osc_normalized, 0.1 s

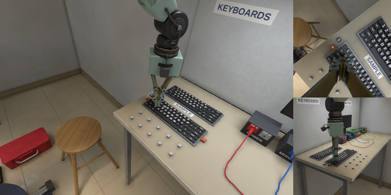R 925 -317 33, 0 0 -100, 72 -69 0, 0. Base. Camera 506 -639 495, 56 52 -65, 73 -68 8

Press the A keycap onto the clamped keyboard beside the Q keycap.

[0.016, 0.032, 0.030, 0.000, 0.000, 0.042, 0.70, 0.000, 0.000, 0.000]
